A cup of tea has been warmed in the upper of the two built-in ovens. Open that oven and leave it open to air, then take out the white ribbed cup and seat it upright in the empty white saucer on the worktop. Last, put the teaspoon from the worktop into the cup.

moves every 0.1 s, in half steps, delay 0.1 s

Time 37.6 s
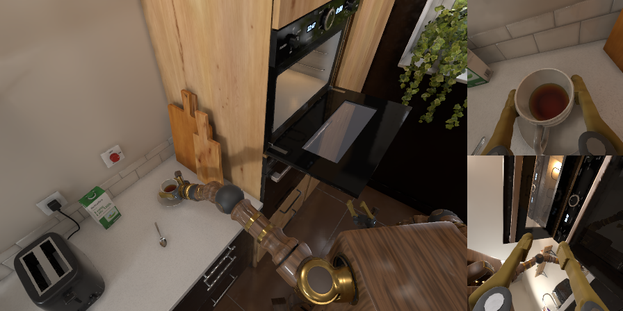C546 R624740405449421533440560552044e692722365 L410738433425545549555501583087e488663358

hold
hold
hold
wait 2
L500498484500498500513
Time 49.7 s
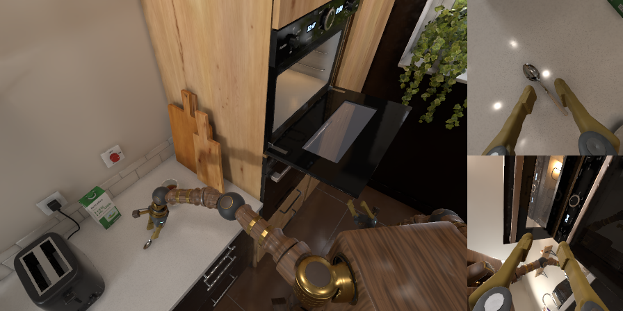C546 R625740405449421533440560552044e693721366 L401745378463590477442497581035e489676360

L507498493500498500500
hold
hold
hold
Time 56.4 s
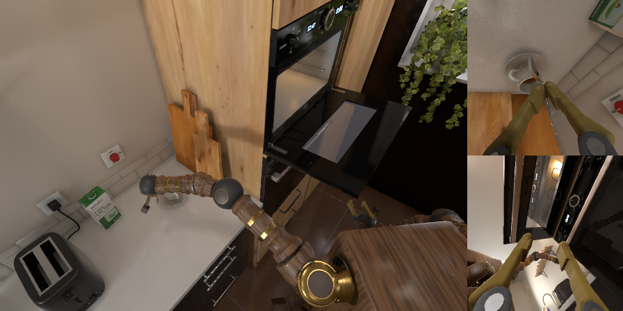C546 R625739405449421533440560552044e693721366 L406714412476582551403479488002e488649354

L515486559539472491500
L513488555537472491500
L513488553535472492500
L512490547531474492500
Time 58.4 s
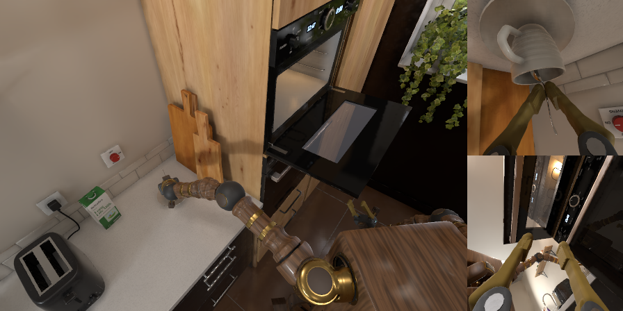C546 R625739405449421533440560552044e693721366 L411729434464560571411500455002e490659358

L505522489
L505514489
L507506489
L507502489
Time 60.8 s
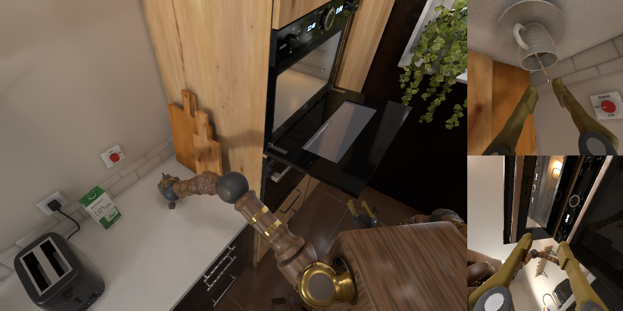C546 R625739405449421533440560552044e693721366 L415716426464560571411500455030e492643354

L525422446500500500523
L523436455
L516454464
L511474476
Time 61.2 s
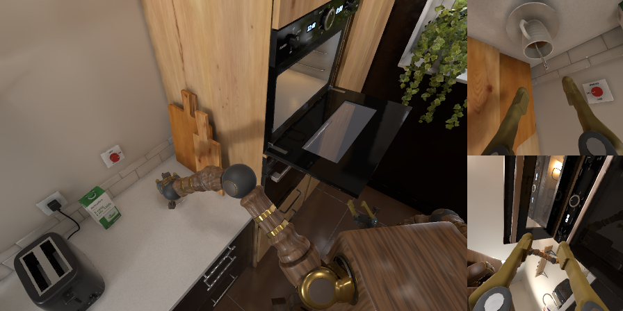C546 R625739405449421533440560552044e693721366 L419704418464560571411500455060e497629349

L506488487
hold
hold
hold
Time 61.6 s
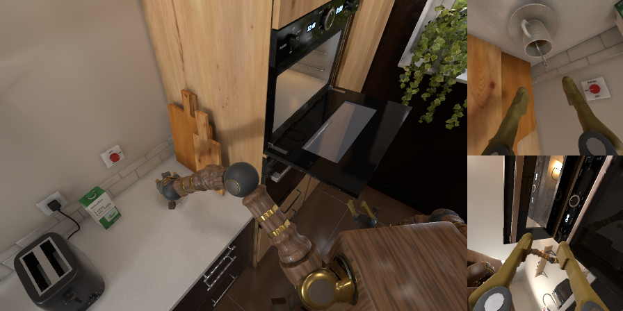C546 R625739405449421533440560552044e693721366 L420701417464560571411500455060e498626348

hold
hold
hold
hold
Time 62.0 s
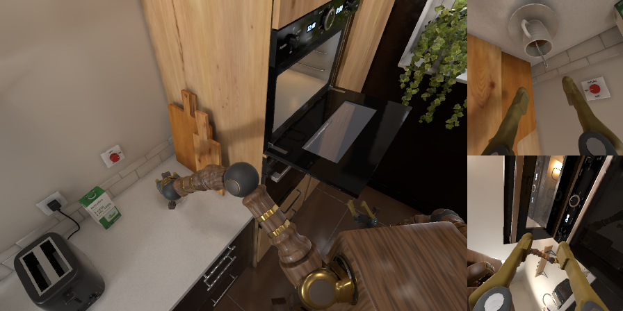C546 R625739405449421533440560552044e693721366 L420701417464560571411500455060e498626348

hold
hold
hold
hold
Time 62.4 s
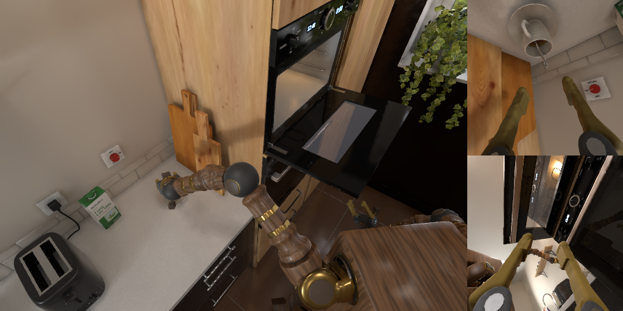C546 R625739405449421533440560552044e693721366 L420701417464560571411500455060e498626348

hold
hold
hold
hold
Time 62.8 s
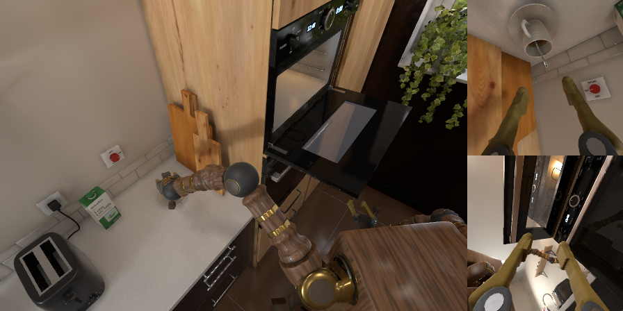C546 R625739405449421533440560552044e693721366 L420701417464560571411500455060e498626348

done
